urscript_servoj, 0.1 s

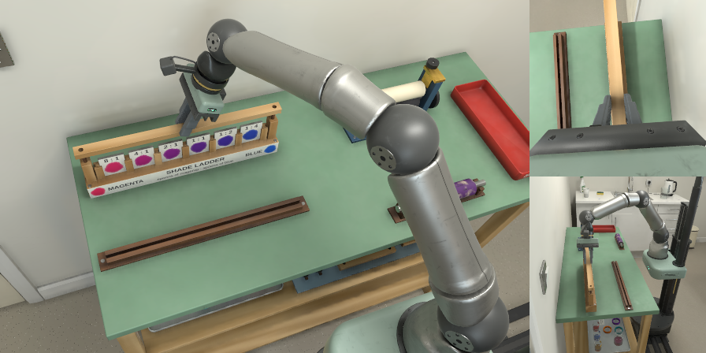R joints -32 37 -6 70 27 66 106, 579 378 147, -1 40 -91, 100 2 0, 21. Torso joints 440. Base. Camera -55 508 940, 49 -26 -83, -34 -94 10
servoj([-0.5512, 0.6372, -0.1046, 1.2141, 0.4786, 1.1439, 1.8584])
rq_move(206)
set_torso([0.440])
set_base([0.000, 0.000, 0.0000])

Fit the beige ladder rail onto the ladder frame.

servoj([-0.5511, 0.6381, -0.1041, 1.2183, 0.4792, 1.1387, 1.8560])
rq_move(229)
